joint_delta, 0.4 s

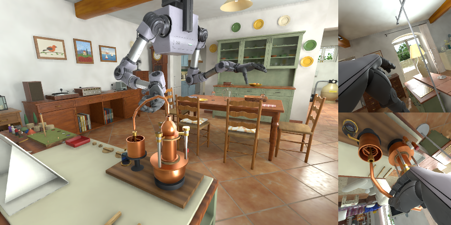R joints -37 21 118 -44 -58 -51, 286 -503 329, 27 -96 -2, 59 18 -78, 4, tips 15 37 124, 21 55 125, 5 55 125, -12 43 55, -28 41 51. L joints -20 6 135 11 -35 12, 456 249 426, 66 -26 -71, -75 -13 -65, 96, tips 15 12 123, 26 -105 124, 5 -106 125, -16 -106 122, -40 -102 103. Torso joints 706. Base. Camera 835 -888 467, -69 68 -25, 70 71 -1

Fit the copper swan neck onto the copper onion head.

R500499493497508509496t504526489i499484493m500485492r500500500l500500500
